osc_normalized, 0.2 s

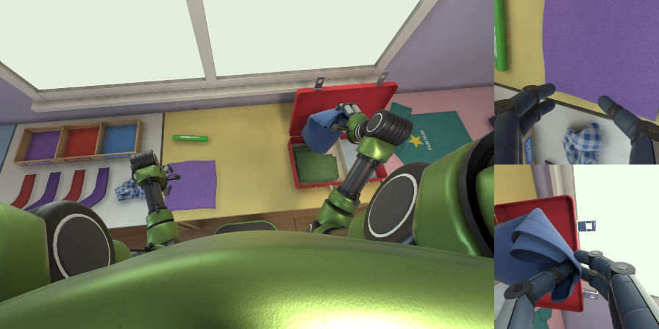R 488 -375 397, 90 0 -44, 44 0 90, 0, tips 0 -11 142, 12 5 146, -12 4 146. L 396 319 103, 34 0 -94, -94 0 -34, 54, tips 0 36 145, 12 -35 146, -12 -35 147. Base. Head -6 69. Camera 88 -6 1001, 36 -4 -93, -10 -100 0

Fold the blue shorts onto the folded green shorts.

[-0.016, -0.004, -0.006, 0.001, 0.010, 0.047, 1.00, 0.000, 0.000, 0.000, 0.000, 0.000, 0.000, 0.000, 0.000, 0.000, 0.000, 0.000, 0.000, 0.000, 0.000, 0.000, 0.14, 0.000, 0.000, 0.000, 0.000, 0.000, 0.000, 0.000, 0.000, 0.000, 0.000, 0.000, 0.000, 0.000, 0.000]
